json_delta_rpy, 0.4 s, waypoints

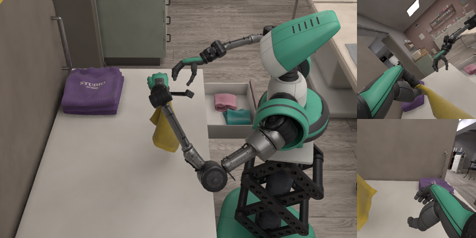R 493 -132 1043, 20 62 -76, 97 -3 24, 50, tips 15 14 124, 21 79 125, 4 79 125, -13 80 121, -28 81 109. L 503 132 1182, 17 -48 -86, -30 81 -51, 0, tips 14 -39 125, 22 -51 126, 6 -50 126, -12 -47 121, -27 -49 109. Base. Camera 134 1310 2139, 19 -72 -67, -97 -26 1

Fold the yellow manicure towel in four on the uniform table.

{"right": {"position": {"x": -0.1, "y": 0.0, "z": 0.1}, "thumb": {"thumb_x": 0.2, "thumb_y": -0.8, "thumb_z": 0.2}, "index": {"index_x": -0.4, "index_y": 0.3, "index_z": 0.5}, "middle": {"middle_x": 0.0, "middle_y": -0.2, "middle_z": 0.0}, "little": {"little_x": -0.4, "little_y": -0.4, "little_z": 0.3}}, "left": {"position": {"x": 0.2, "y": 0.4, "z": 0.4}, "rotation": {"roll": 0.0, "pitch": -0.1, "yaw": -10.2}, "thumb": {"thumb_x": 6.7, "thumb_y": -42.8, "thumb_z": -24.7}, "index": {"index_x": -3.7, "index_y": 25.9, "index_z": -13.0}, "middle": {"middle_x": -0.9, "middle_y": 12.7, "middle_z": -7.0}, "ring": {"ring_x": 0.0, "ring_y": -0.4, "ring_z": 0.0}, "little": {"little_x": 0.1, "little_y": -0.7, "little_z": 0.0}}, "base": {"forward": -0.1, "left": 0.4, "turn_left": 0.0}}
